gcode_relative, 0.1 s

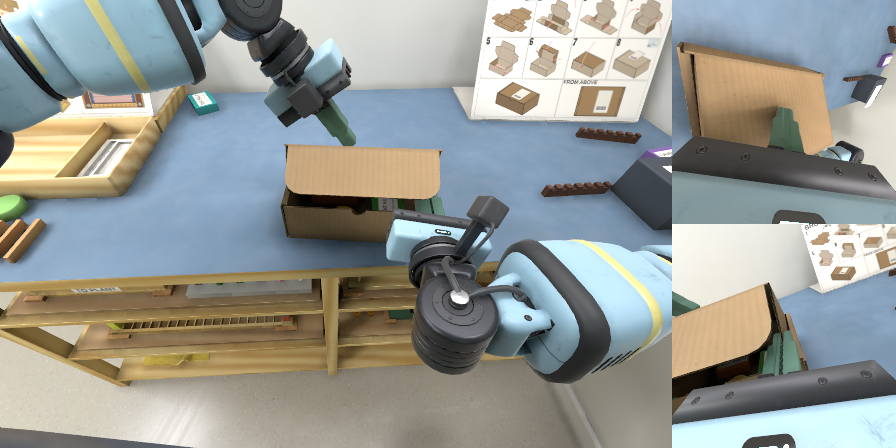R 530 -100 974, 99 -4 -11, -5 -100 -8, 2. L 602 22 1017, 3 -58 -82, 2 -82 58, 0. Base. Camera 206 6 1267, 66 5 -75, 8 -100 0

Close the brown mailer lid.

T1 G91 G1 X0.1 Y-1.0 Z0.0 A0.0 B0.0 C0.0 S13.7
T2 G91 G1 X2.2 Y-1.8 Z0.0 A0.0 B0.2 C-0.4 S0.0
